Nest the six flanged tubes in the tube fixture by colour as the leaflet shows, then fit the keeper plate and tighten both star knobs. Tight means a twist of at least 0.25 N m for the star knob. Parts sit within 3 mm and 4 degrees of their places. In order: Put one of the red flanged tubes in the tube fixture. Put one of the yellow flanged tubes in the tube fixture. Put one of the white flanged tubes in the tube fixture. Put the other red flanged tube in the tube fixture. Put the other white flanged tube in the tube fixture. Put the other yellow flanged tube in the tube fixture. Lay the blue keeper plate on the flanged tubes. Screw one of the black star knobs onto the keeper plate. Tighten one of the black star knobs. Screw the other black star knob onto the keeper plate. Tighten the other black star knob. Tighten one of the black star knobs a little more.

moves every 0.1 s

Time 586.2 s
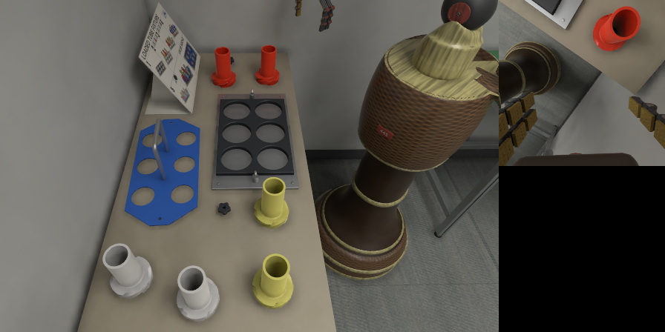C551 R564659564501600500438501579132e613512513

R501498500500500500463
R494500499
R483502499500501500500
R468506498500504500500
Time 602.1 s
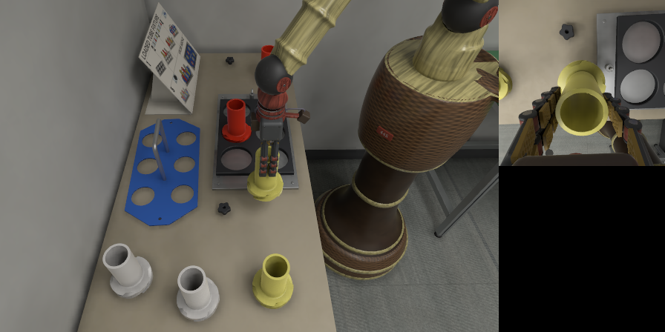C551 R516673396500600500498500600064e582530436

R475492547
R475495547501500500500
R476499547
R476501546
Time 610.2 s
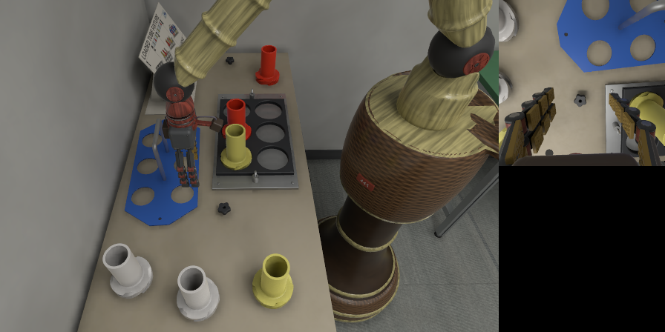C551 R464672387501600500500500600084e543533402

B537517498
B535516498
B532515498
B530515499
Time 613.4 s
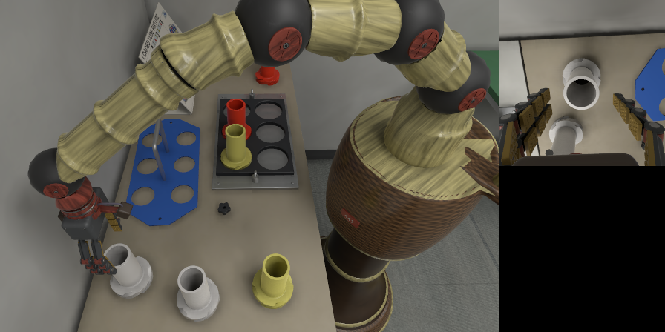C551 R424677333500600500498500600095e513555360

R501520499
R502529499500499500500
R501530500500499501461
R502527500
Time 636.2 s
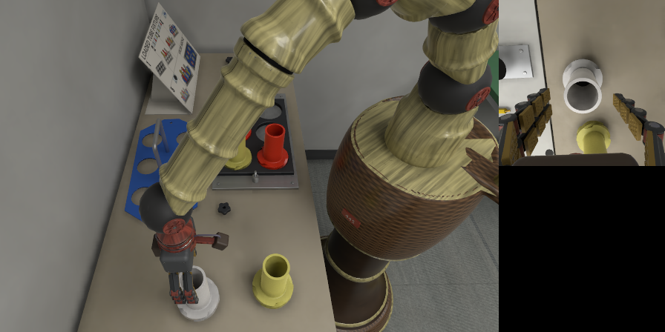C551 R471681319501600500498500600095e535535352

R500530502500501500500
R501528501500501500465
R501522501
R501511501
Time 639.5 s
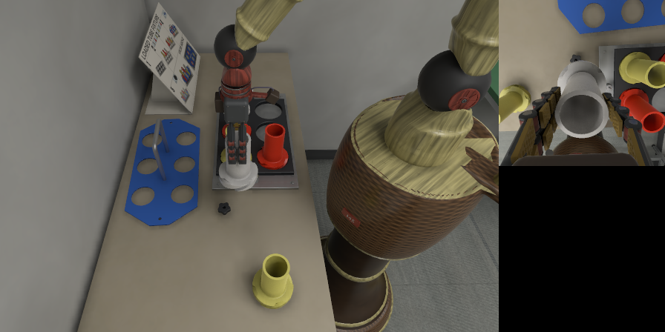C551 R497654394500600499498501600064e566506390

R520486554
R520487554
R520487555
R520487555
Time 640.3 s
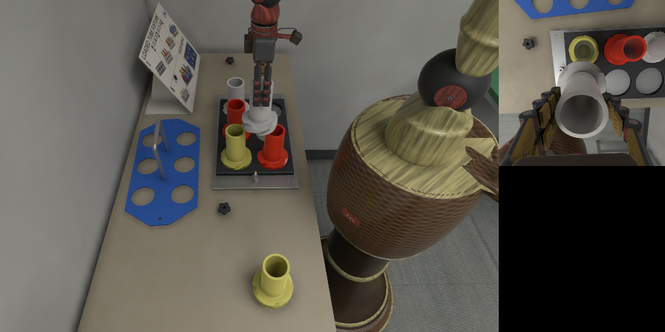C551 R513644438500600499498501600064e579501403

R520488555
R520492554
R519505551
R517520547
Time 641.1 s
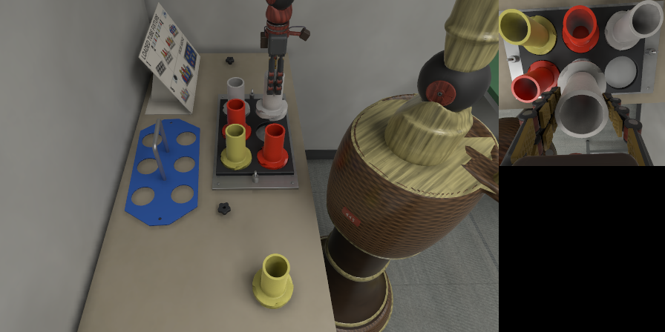C551 R523664470501600499498501600064e571510424

R504552506
R503549503
R502538501
R502525500
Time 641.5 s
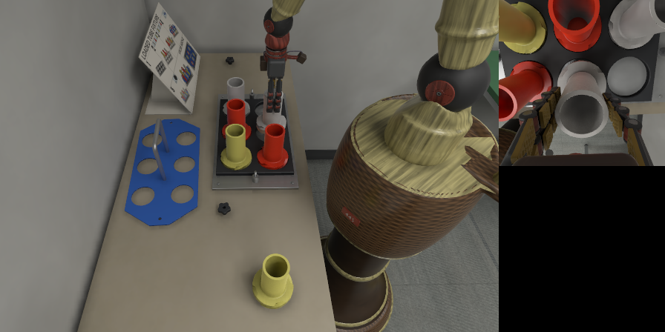C551 R524682471501600500498500600064e562521433

R501511500
R502503500
hold
hold
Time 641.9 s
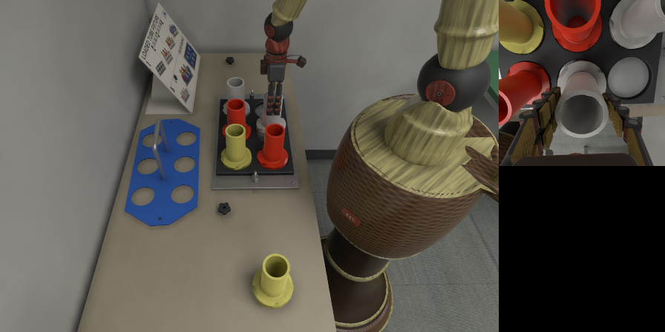C551 R524684471501600500498500600064e561524435

hold
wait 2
R502499499
hold
hold
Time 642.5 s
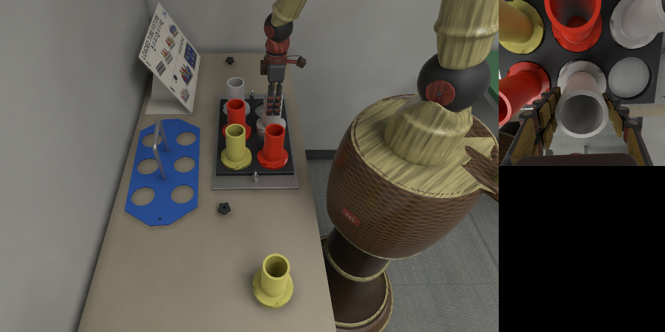C551 R524685471501600500498500600064e561524435

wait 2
R501499498
R500500496
R500501495
R501502496
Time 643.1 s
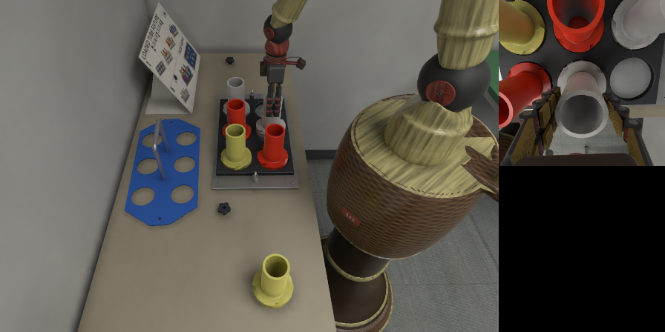C551 R524685470501600500498500600064e560524435

R502503498
R502504500
R501504500
R501504500
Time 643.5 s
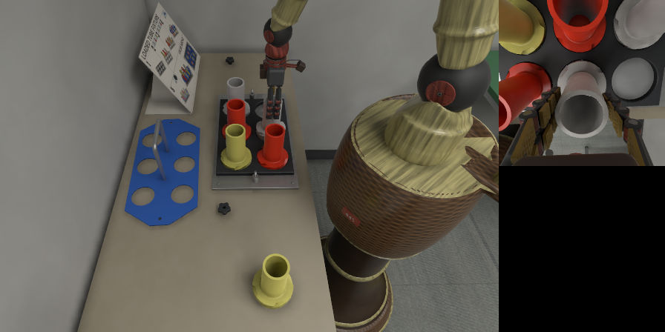C551 R524688470501600500498500600064e559526436

R501504499
R502504499
R502504500
R501504500
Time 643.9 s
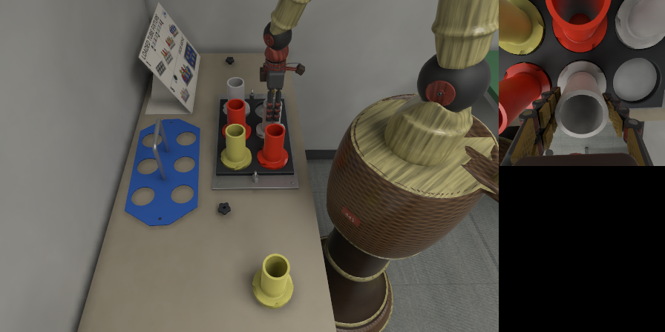C551 R524690469501600500498500600064e558527437

R501504500500500500520
hold
hold
hold
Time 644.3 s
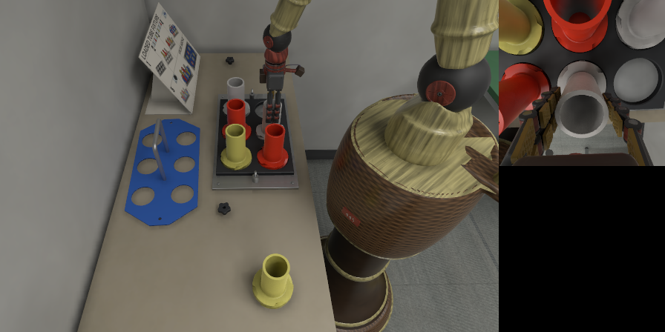C551 R524691470501600500498500600065e557528437

hold
hold
hold
hold
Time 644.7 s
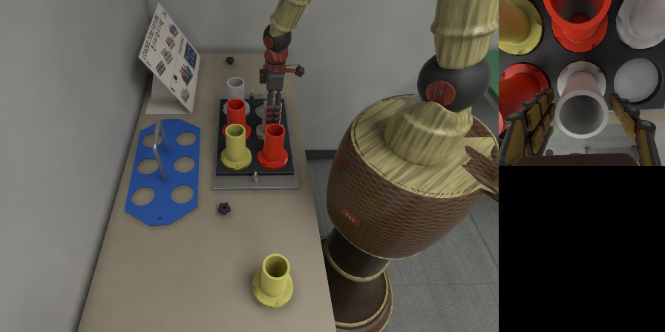C551 R524692470501600500498500600084e557528437

hold
hold
R501486500500500501511
R501473500
R502461499
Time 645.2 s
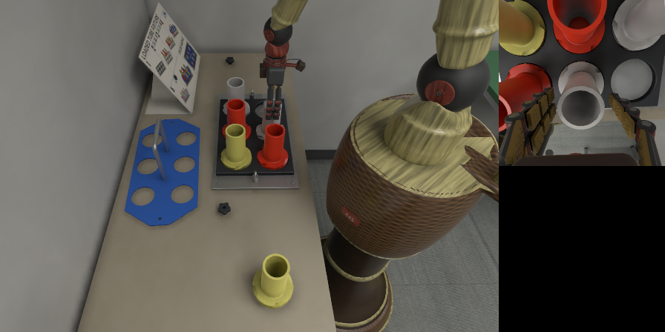C551 R523687470500600500497500600084e560525435

R503460494
R501465483
R500474468
R500484454
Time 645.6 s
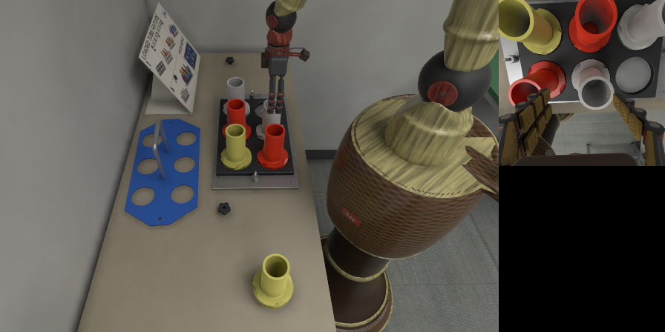C551 R524673463500600500498500600095e566515425

R499489446
R500494441
R500496441
R501498441
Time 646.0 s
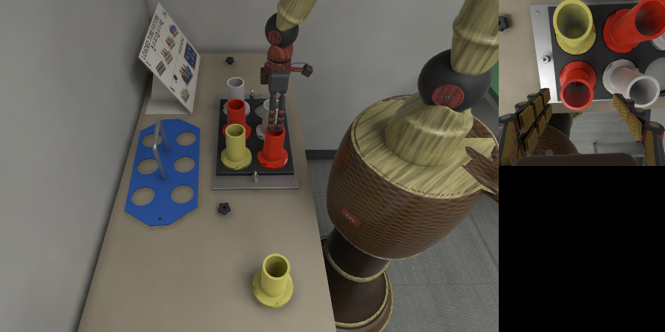C551 R523670440500600501498499600095e568510412

R500499442
R500501441
R500502441
R500502440
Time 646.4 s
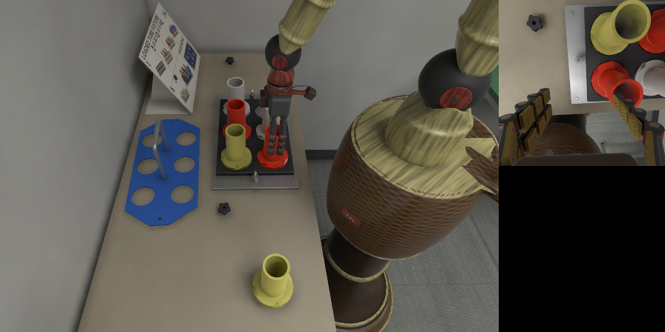C551 R522671416500600502498498600095e569509401

R500502441
R500503441
R500503441
R500503440
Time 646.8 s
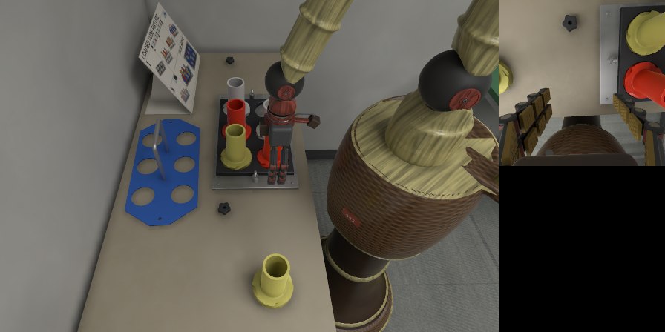C551 R522672389500600502498498600095e568509390

R500503440
R500503441
R500503441
R500503441497500500500
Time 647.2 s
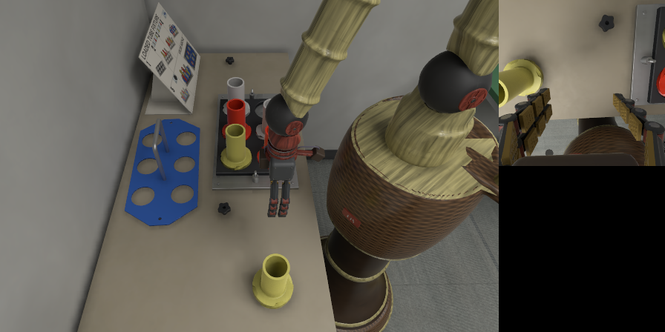C551 R521674365500600502498498600095e566510378

R500504441
R499503441
R500503442
R500503443
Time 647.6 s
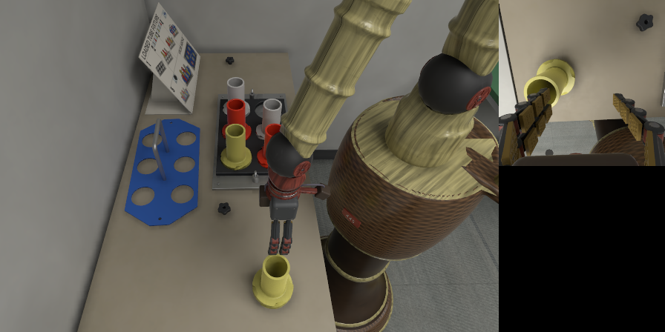C551 R521676342500600501498499600095e564513366

R500503447
R500502457
R500501470
R500500486
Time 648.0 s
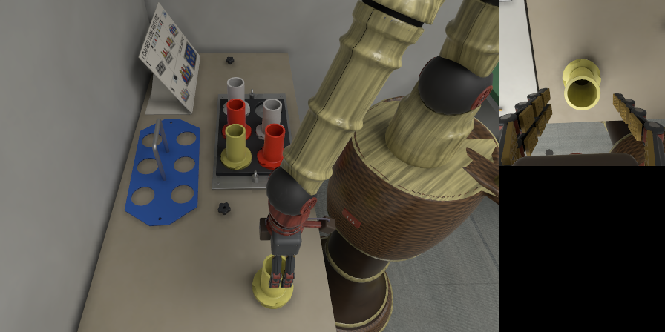C551 R520677325500600501498499600095e563516356

R500499497
hold
hold
hold
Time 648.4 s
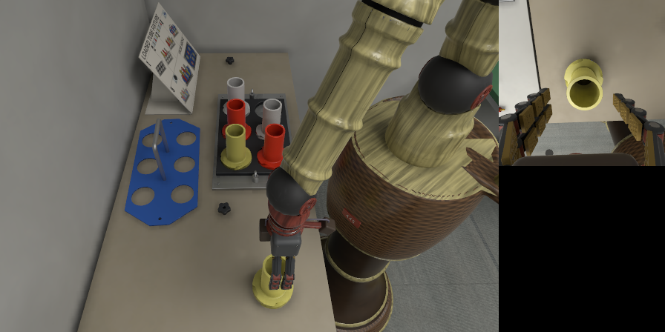C551 R520677325500600500498500600095e563516356

R500499500
hold
R499499501
hold
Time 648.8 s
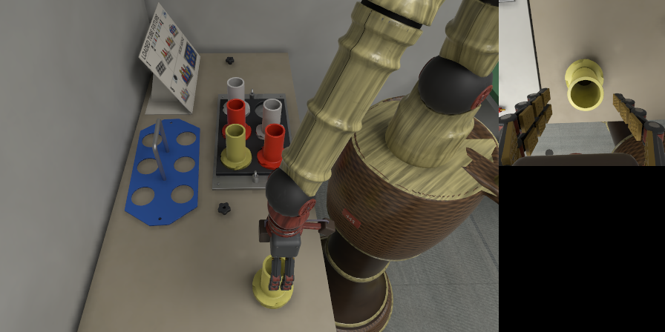C551 R520677325500600500498500600095e563516356

hold
hold
R501509504500500500489
R501520507
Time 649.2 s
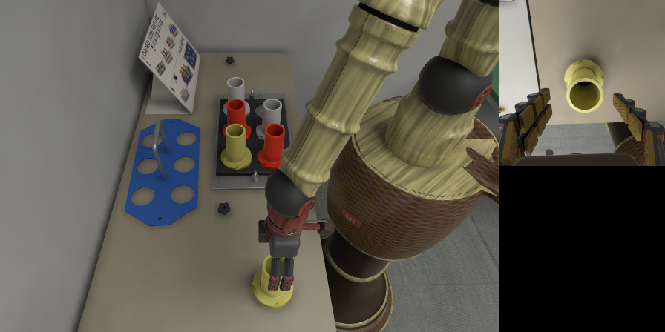C551 R520678325500600500498500600095e562517355

R501529506
R499530503
R500527502
R501521502500500500462
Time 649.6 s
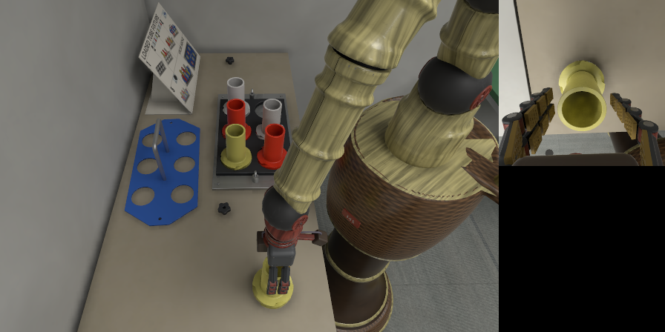C551 R520692327501600500498500600084e555525351

R501511502
hold
hold
hold
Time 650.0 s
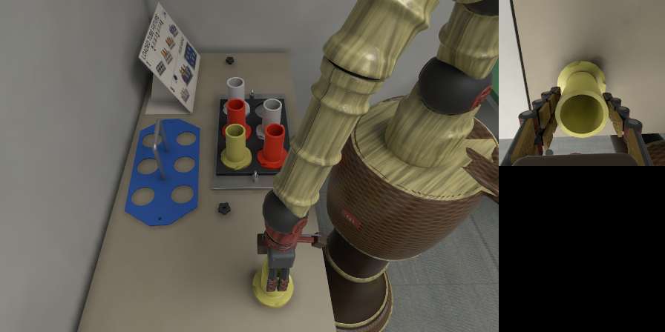C551 R520694327501600501498499600064e553528350

hold
hold
hold
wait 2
R500485502
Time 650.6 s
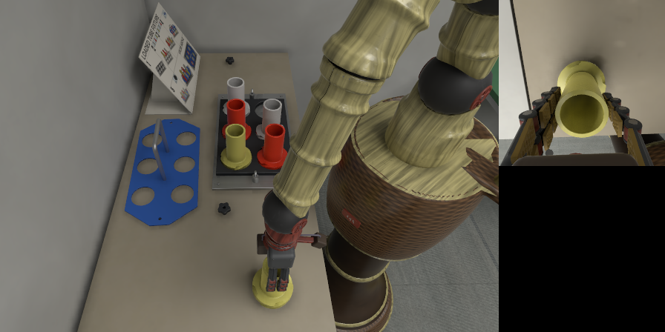C551 R520694327501600501498499600064e553528350

R501472504
R500458510
R502453520
R501453531
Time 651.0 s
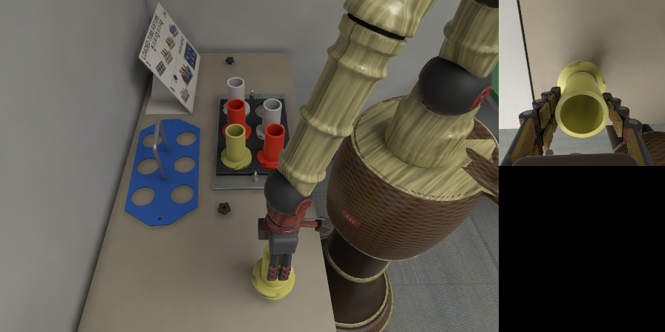C551 R520680330500600500498500600064e561517358

R501458540500500500500
R500465547
R500470550
R500474553
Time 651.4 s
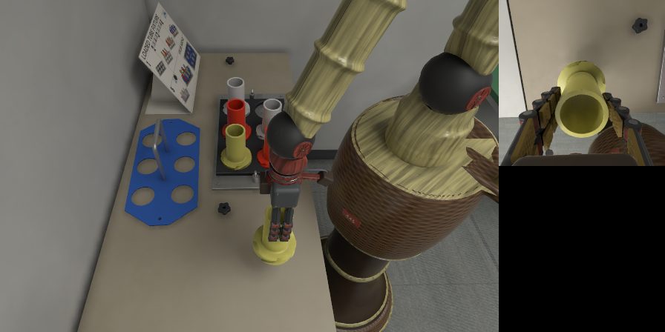C551 R521665348500600499498501600064e571507372

R501477554
R501480555
R502482556
R501483557
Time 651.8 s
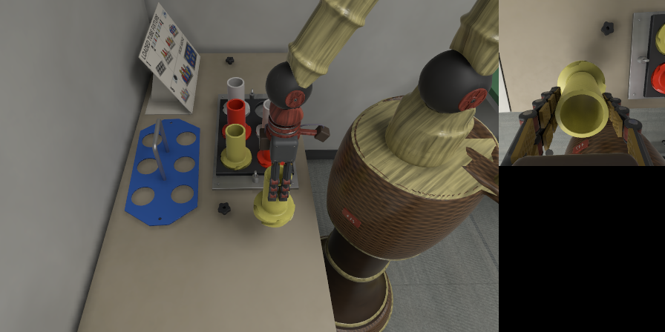C551 R521657369500600498498502600064e580502383

R502485557
R501486557
R502488557
R502488558
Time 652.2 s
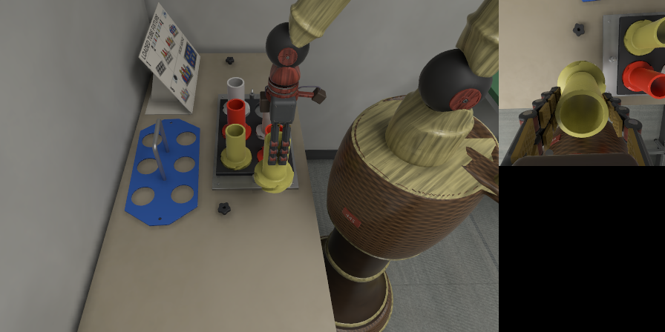C551 R521652392500600498498502600064e585500390

R502489558
R502490558
R502491558
R502491558
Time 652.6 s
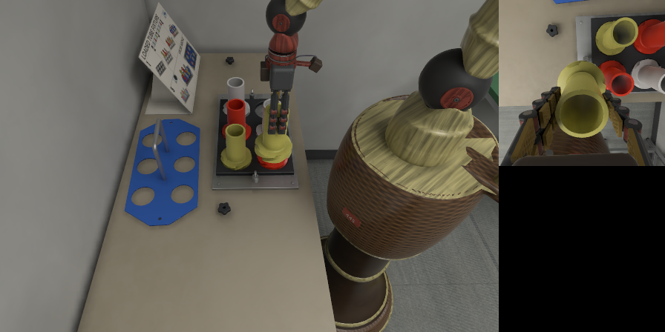C551 R522648416500600498498502600064e586499396

R502491558
R502491557
R502491557
R502490557502500500500
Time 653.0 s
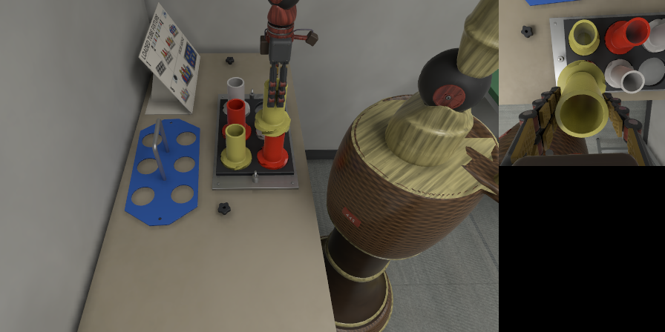C551 R522645439500600498498502600064e584500403

R503491557
R503491557
R503491558
R502490558
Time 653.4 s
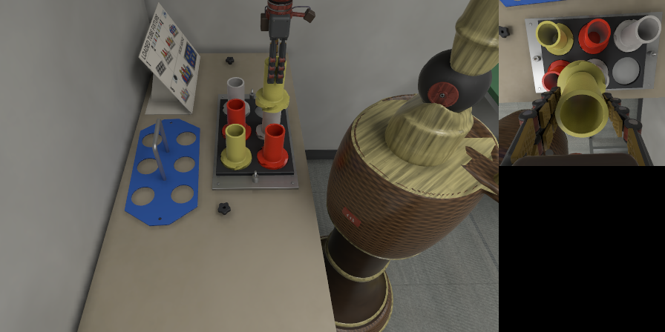C551 R522642459500600498498502600064e581502413

R502491557
R503494557
R503499556
R503513552
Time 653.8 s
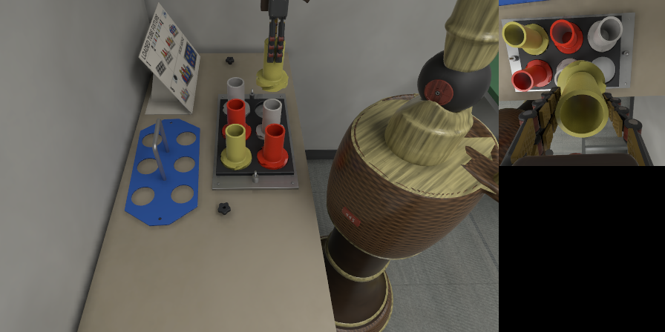C551 R523640485500600498498502600064e577505424

R502527545
R502541534
R501548525502500500500
R502553515
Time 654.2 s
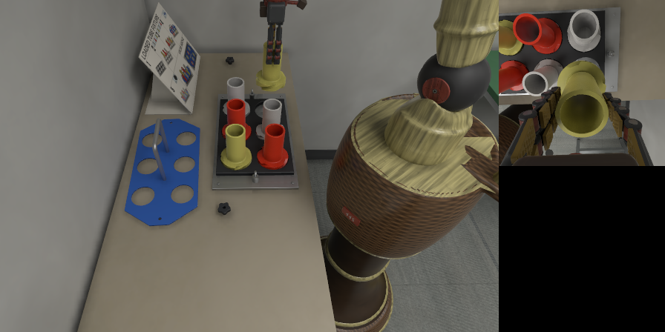C551 R523653499500600498498502600064e570515439

R502553510
R502552505
R501547503
R501537501
